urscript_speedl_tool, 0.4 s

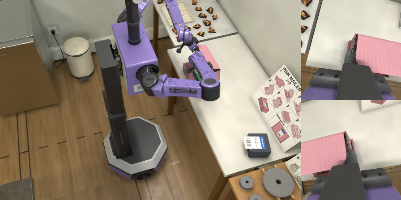R 362 1440 1207, 52 84 14, 25 0 -97, 2. L 299 1441 1418, 51 84 18, 33 0 -94, 2. Base. Camera 1626, 0 82 58, 100 1 0

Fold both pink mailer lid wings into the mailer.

speedl(in_tool([-0.101, 0.005, 0.022, 0.05, 0.81, 0.04]), a=5) # right
rq_move(255) # right
speedl(in_tool([-0.100, -0.004, 0.022, -0.04, 0.82, -0.04]), a=5) # left
rq_move(253) # left
set_base([0.000, 0.000, 0.000])
